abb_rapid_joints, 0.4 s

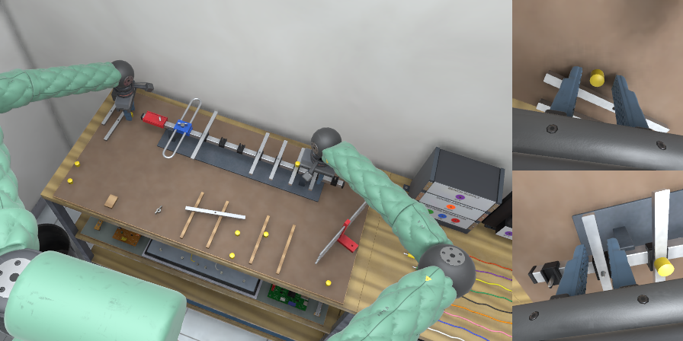R joints 84 26 -104 84 -95 72 49, 855 -57 119, 0 -1 -100, -18 98 -1, 24. L joints 82 62 -113 76 94 -60 -51, 791 648 35, 0 0 -100, -90 -43 0, 36. Torso joints 841. Camera 48 -202 1455, 47 21 -86, 50 -86 7
T_ROB_R: MoveAbsJ [83.9,26.2,-104.4,84.2,-94.6,72.3,49.1], vmax, fine, tool0;
T_ROB_R: g_MoveTo 23.9;
T_ROB_L: MoveAbsJ [82.5,62.3,-113.2,75.6,93.6,-59.7,-51.4], vmax, fine, tool0;
T_ROB_L: g_MoveTo 36.4;
Set_torso [841.1];

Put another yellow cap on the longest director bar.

T_ROB_R: MoveAbsJ [84.6,26.6,-104.1,85.0,-94.3,72.9,49.5], vmax, fine, tool0;
T_ROB_L: MoveAbsJ [81.8,61.9,-113.1,75.1,93.7,-59.2,-51.6], vmax, fine, tool0;
T_ROB_L: g_MoveTo 0.4;
